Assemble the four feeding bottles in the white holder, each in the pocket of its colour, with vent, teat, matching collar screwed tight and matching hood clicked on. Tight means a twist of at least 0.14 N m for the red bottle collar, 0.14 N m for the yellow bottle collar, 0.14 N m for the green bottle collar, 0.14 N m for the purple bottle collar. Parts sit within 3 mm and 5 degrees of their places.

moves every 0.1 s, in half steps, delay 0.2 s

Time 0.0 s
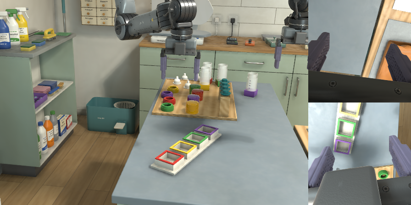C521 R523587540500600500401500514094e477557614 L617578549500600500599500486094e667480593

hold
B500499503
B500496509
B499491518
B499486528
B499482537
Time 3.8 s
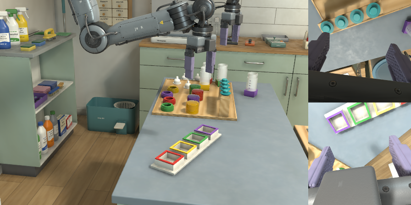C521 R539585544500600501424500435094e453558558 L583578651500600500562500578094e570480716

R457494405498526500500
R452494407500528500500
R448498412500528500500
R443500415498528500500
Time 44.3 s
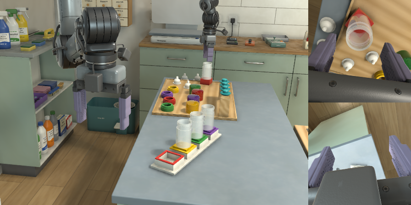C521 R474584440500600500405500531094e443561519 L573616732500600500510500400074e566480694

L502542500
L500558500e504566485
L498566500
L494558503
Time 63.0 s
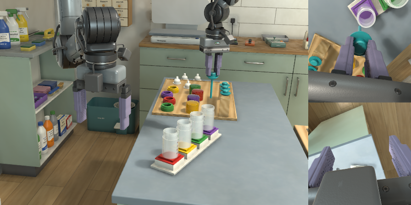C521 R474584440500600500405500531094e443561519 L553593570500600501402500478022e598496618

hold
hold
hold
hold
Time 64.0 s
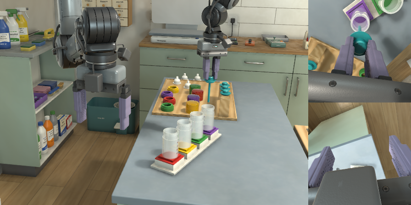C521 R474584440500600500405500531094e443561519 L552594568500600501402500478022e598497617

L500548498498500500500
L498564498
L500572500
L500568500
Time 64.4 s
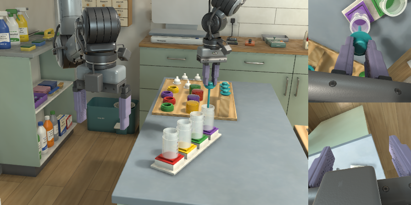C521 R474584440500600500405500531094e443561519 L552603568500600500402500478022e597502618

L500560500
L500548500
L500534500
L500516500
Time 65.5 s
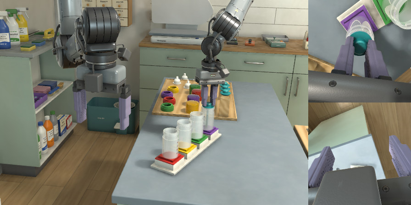C521 R474584440500600500405500531094e443561519 L552619568500600500402500478022e593511617

hold
hold
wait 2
L501478504
L504456514500500500504e514470512
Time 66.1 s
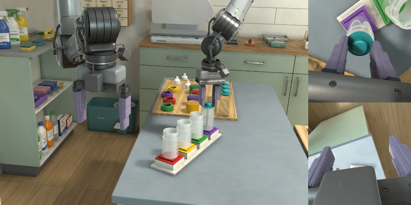C521 R474584440500600500405500531094e443561519 L552619568500600500402500478038e593511617

L518462544
L530478575
L534490592
L535498596
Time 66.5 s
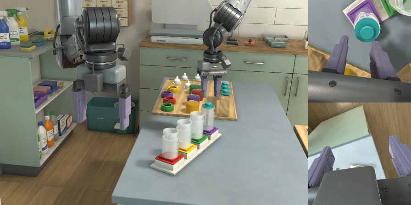C521 R474584440500600500405500531094e443561519 L556611577500600500402500478042e596504628

L535502598
L535502598
L535500596
L535500596
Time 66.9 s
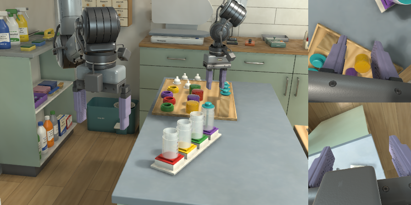C521 R474584440500600500405500531094e443561519 L564611599500600500402500478042e593497653

L535502596
L535502596
L537500596
L537500596
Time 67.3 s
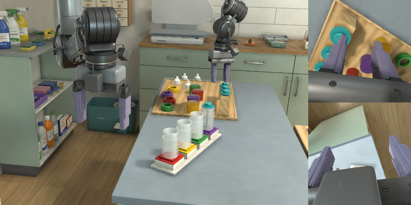C521 R474584440500600500405500531094e443561519 L572611621500600499402500478042e583490675

L534500594
L534502590
L528500573
L519500552
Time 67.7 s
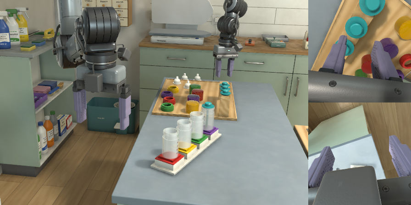C521 R474584440500600500405500531094e443561519 L579611642500600499402500478042e572483689

L510500527
hold
hold
hold
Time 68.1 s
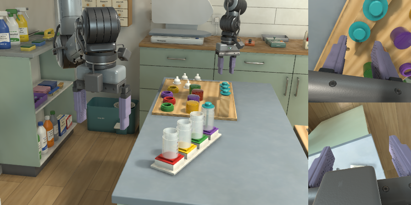C521 R474584440500600500405500531094e443561519 L582611649500600499402500478042e569480692

hold
hold
L500500498
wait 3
L500516500
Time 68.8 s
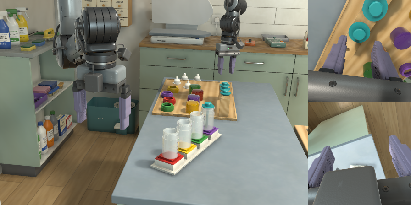C521 R474584440500600500405500531094e443561519 L582611649500600499402500478042e569481691

L500532500502500500500
L500540500
L500542500
L500538500
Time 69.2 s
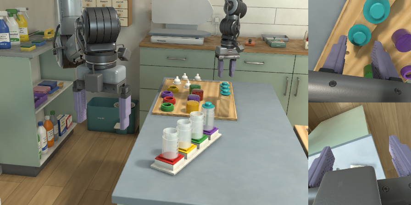C521 R474584440500600500405500531094e443561519 L582617649500600500402500478042e573484688

L500530500
L500516500
hold
L500500500
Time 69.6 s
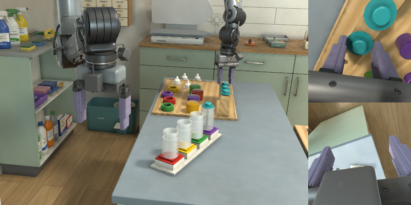C521 R474584440500600500405500531094e443561519 L582624649500600500402500478042e576487684

L500500500500500500474
hold
hold
hold
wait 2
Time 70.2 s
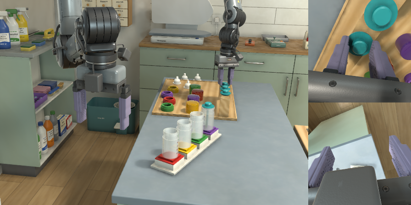C521 R474584440500600500405500531094e443561519 L582624649500600500402500478024e576487684

hold
hold
L500476500500500500493
L500448500500500500504
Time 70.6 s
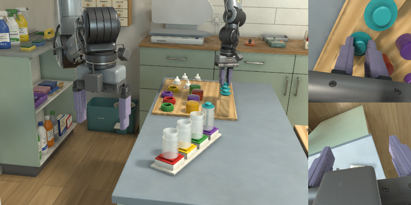C521 R474584440500600500405500531094e443561519 L582624649500600500402500478022e576487684

L500422502
L500404500
L500396498
L498402488
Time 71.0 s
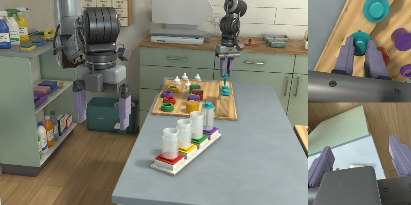C521 R474584440500600500405500531094e443561519 L582607648501600500402501478022e567479693

L498426456
L496454420
L491478400
L484490395
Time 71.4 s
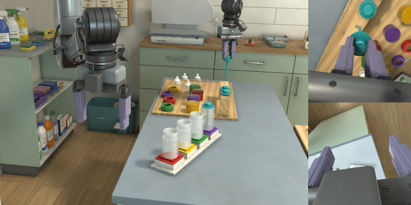C521 R474584440500600500405500531094e443561519 L581590639500600500402500478022e564476695

L480492396
L478492396
L473494397
L469494399e568530401
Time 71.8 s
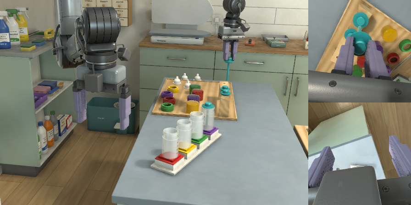C521 R474584440500600500405500531094e443561519 L577588616500600500402500478022e580484680

L465494402
L463492402
L455494403
L451494403e540504370
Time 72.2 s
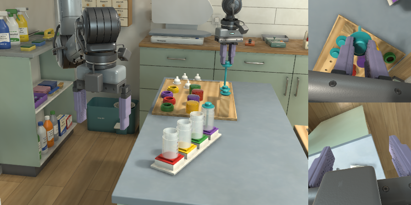C521 R474584440500600500405500531094e443561519 L570587593500600501402500478022e594491657

L448494406498500500500e532478357
L448494408e520468354
L445500414e500486363
L441506415e487496369
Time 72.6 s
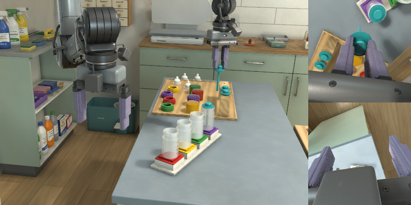C521 R474584440500600500405500531094e443561519 L558586572500600500402500478022e600489625

L437522421e476506376
L442534429e468522395
L451534446e470528425
L465526462
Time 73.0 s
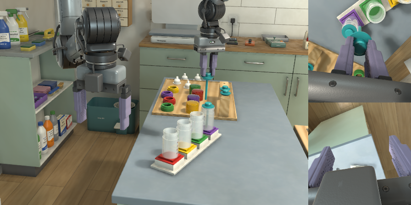C521 R474584440500600500405500531094e443561519 L545590555500600500402500478022e595491598

L483514480
hold
L502500500
hold
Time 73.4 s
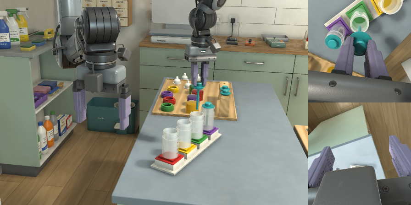C521 R474584440500600500405500531094e443561519 L540594549500600500402500478022e592494591

L500504500
L500524500
L500548500
L500564502
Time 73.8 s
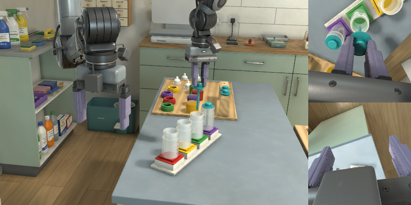C521 R474584440500600500405500531094e443561519 L541596549500600500402500478022e592495591

L500570502
L500566500
L500560500500500500500
L500548500
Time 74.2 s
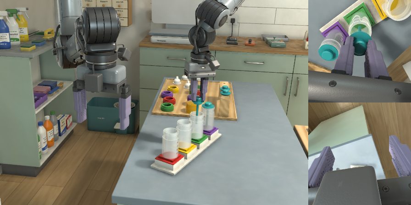C521 R474584440500600500405500531094e443561519 L540611549500600500402500478022e589505591

L500534500
L500518500
hold
L500502500
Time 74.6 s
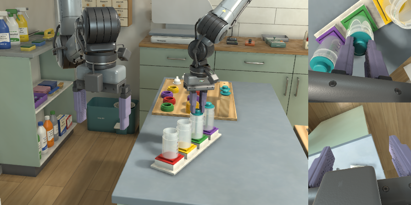C521 R474584440500600500405500531094e443561519 L540619549500600500402500478022e587509591

hold
L500502500500500500516
hold
hold
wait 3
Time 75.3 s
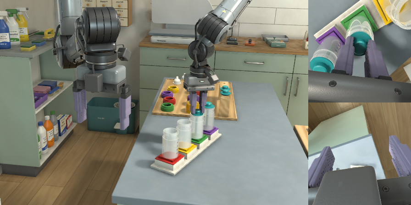C521 R474584440500600500405500531094e443561519 L541619549500600500402500478033e587509591

hold
hold
L500476502
L505456509500500500504
L521462538
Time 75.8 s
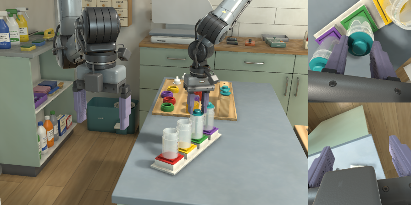C521 R474584440500600500405500531094e443561519 L540617550500600500402500478038e587508591

L531478571e534472562
L540490588e535474580
L542496589e530478591
L542500591e525480598
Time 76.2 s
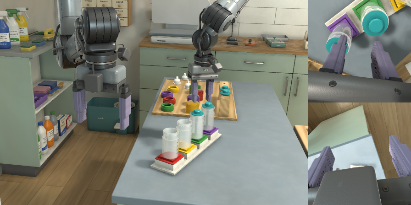C521 R474584440500600500405500531094e443561519 L547611563500600500402500478042e594502604

L540502592e515492615
L542500591e504494625
L542500591e496486624
L542502589e484488627
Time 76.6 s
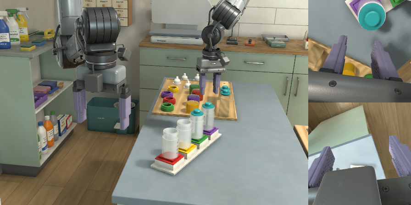C521 R474584440500600500405500531094e443561519 L556611583500600500402500478042e598499629

L542502589e476484624
L540502592e467478621
L542500591e458476612
L542500591
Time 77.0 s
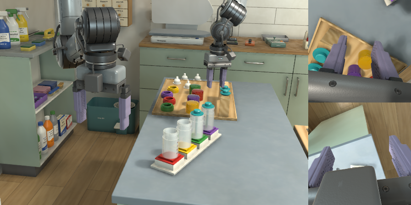C521 R474584440500600500405500531094e443561519 L565611604500600500402500478042e593495657

L542500589
L542500587
L539500584
L531500569
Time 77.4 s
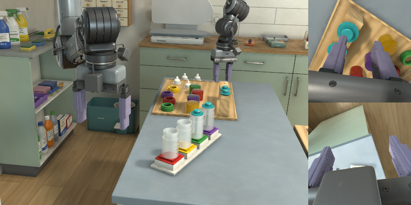C521 R474584440500600500405500531094e443561519 L575611624500600500402500478042e582488677

L523500550
L511502525
hold
L500500498
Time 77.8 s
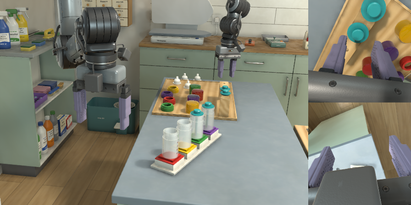C521 R474584440500600500405500531094e443561519 L580611635500600500402500478042e576485685

hold
L500502500
L500514500
L502530500
L502540500
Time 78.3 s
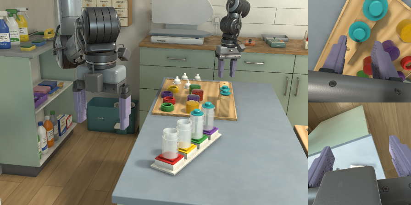C521 R474584440500600500405500531094e443561519 L580612635500600500402500478042e577485684

L500544498
L498538500
L498530500
L500516500
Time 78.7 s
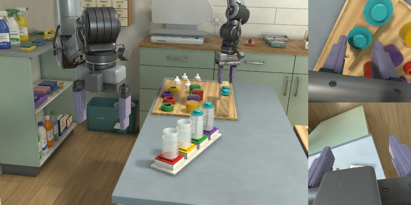C521 R474584440500600500405500531094e443561519 L580621635500600500402500478042e581490679

hold
hold
L502500502500500500474
hold
hold
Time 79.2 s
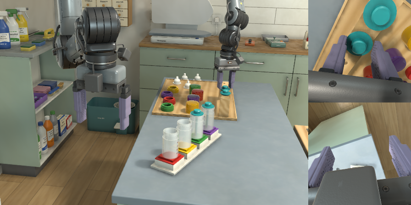C521 R474584440500600500405500531094e443561519 L580624635500600500402500478042e581491677

hold
hold
hold
hold
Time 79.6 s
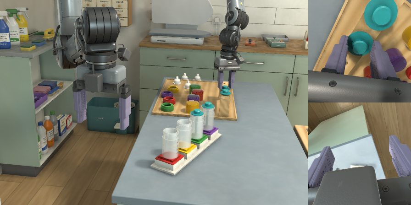C521 R474584440500600500405500531094e443561519 L580624635500600500402500478025e581491677

hold
hold
L500500500500500500493
L500500500500500500504
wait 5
L500476498
L500448500
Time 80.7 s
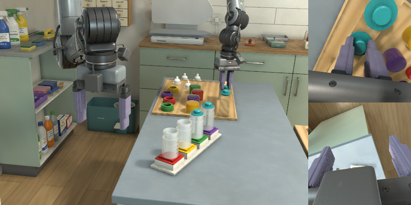C521 R474584440500600500405500531094e443561519 L580624635500600500402500478022e581491677

L500426502
L500410500
L499402496
L496406486
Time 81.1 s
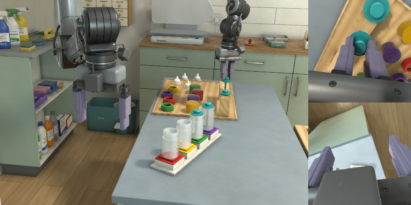C521 R474584440500600500405500531094e443561519 L580608635500600500402500478022e574484687

L492430455
L486458423
L482478404
L479488400
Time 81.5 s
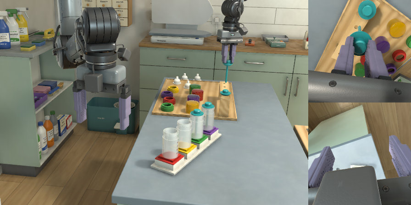C521 R474584440500600500405500531094e443561519 L578592625500600500402500478022e574482687

L475492400
L471492401e566522399
L469492401
L467492403
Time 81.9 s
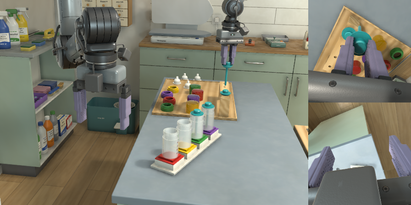C521 R474584440500600500405500531094e443561519 L573590603500600500402500478022e589487667

L462492406
L460492408
L456492407e522504372
L452494409e515488365
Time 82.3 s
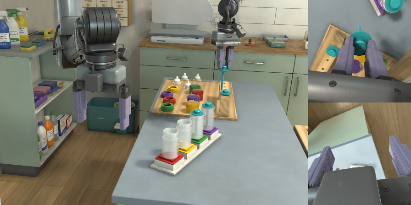C521 R474584440500600500405500531094e443561519 L565588582500600500402500478022e598492641

L450496412e505478364
L449498414e492488374
L445498414e480490380
L441500417e471486381
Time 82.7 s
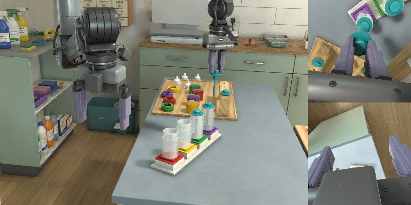C521 R474584440500600500405500531094e443561519 L554587562500600501402500478022e599490611

L441504419e464498394
L437510421
L436520426
L439526433
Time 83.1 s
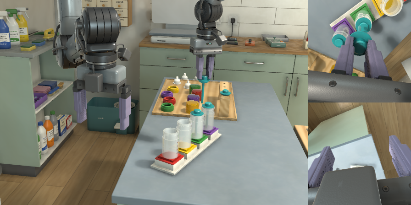C521 R474584440500600500405500531094e443561519 L540588544500600501402500478022e591490587

L451524448
L465520464
L482510482
hold
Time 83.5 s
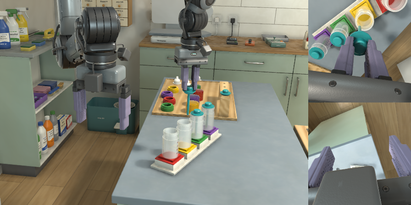C521 R474584440500600500405500531094e443561519 L529594531500600501402500478022e581495574

L502500500
hold
L500504500
L500524500
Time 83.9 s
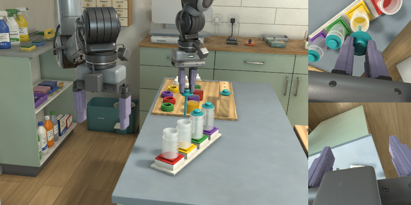C521 R474584440500600500405500531094e443561519 L528594531500600500402500478022e580496573

L502546500
L500562500
L500570500
L498570502
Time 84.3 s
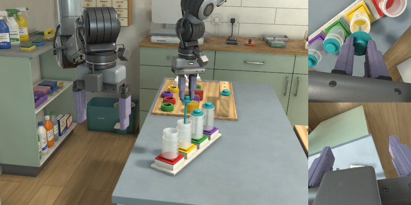C521 R474584440500600500405500531094e443561519 L529603531500600501402500478022e579501573

L500560500
L500546500
L500534500
L500518500
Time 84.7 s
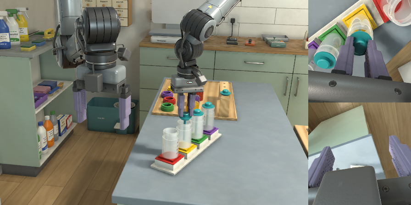C521 R474584440500600500405500531094e443561519 L529617531500600501402500478022e575509573

hold
hold
L500502500500498498516
hold
L500502500500500500500
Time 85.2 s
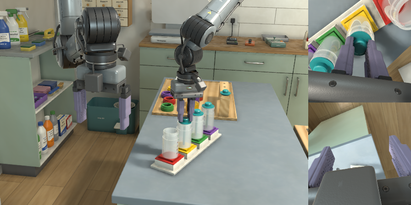C521 R474584440500600500405500531094e443561519 L529619531500600500402500478022e574510573

hold
hold
hold
hold
